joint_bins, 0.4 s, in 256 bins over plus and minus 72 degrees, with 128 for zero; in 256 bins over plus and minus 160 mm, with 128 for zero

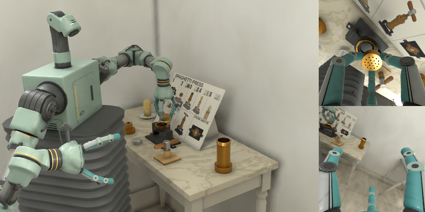R joints -11 38 53 135 -95 95 -144, 324 -307 284, 60 77 -21, 78 -62 -5, 142, tips 0 -82 147, 71 41 147, -71 41 147. L joints 47 90 -49 136 -126 108 44, 288 403 139, 0 0 -100, 85 52 0, 44, tips 0 30 146, 26 -15 146, -25 -15 145. Torso joints 303. Base. Camera 819 -1272 807, -30 90 -33, 95 30 -4

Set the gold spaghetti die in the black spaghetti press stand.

128 128 128 128 128 128 128 255 128 128 128 128 128 128 128 128 128 126 132 125 129 130 121 132 51 128 128 128 128 128 128 128 128 128 128 128 128 128
